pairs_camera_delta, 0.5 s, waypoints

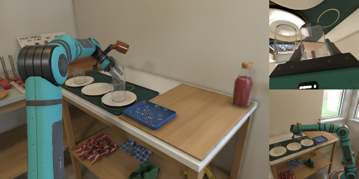R -85 -79 1172, 70 69 19, 15 -40 91, 75. Camera 500, -4 -92 -40

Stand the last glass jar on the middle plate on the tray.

position x=-128 y=+0 z=+31 rotation rx=-0.2 ry=-4.8 rz=-1.8 grip=-10
